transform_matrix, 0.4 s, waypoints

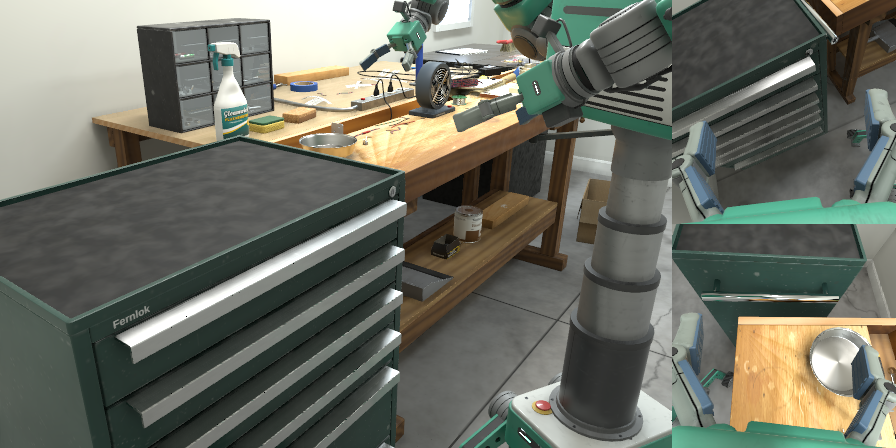R 294 -505 261, 74 30 -60, 31 -95 -9, 116. L 443 91 273, 24 -81 -54, -97 -24 -8, 116. Base. Camera 974 762 465, -37 -84 -39, -91 41 -1
right matrix: 0.591 0.310 0.745 0.294 0.119 -0.947 0.300 -0.505 0.798 -0.088 -0.596 0.261; gripper: 0.116
left matrix: 0.065 -0.969 0.240 0.443 -0.543 -0.236 -0.806 0.091 0.837 -0.078 -0.542 0.273; gripper: 0.116
base: 0.000 0.000 0.000

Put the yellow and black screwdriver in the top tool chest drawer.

right matrix: 0.591 0.310 0.745 0.293 0.120 -0.947 0.299 -0.504 0.798 -0.088 -0.596 0.200
left matrix: 0.065 -0.969 0.240 0.443 -0.542 -0.236 -0.807 0.091 0.838 -0.078 -0.540 0.213
